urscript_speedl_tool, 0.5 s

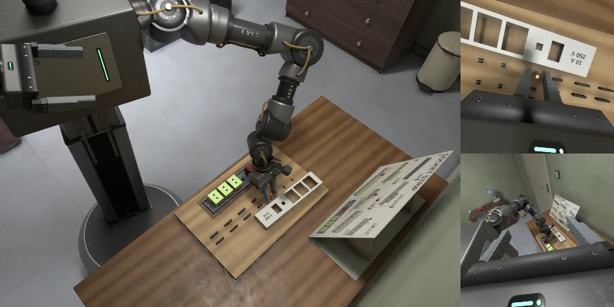R -246 465 493, 88 29 37, 36 8 -93, 110. L 174 1101 623, 26 93 -27, -72 0 -69, 24. Camera 1157, 3 81 58, 100 -3 0

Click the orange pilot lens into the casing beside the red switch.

speedl(in_tool([0.000, 0.000, 0.000, 0.00, 0.00, 0.00]), a=5) # right
rq_move(0) # right
speedl(in_tool([-0.002, 0.000, 0.005, 0.00, 0.00, 0.00]), a=5) # left
rq_move(255) # left
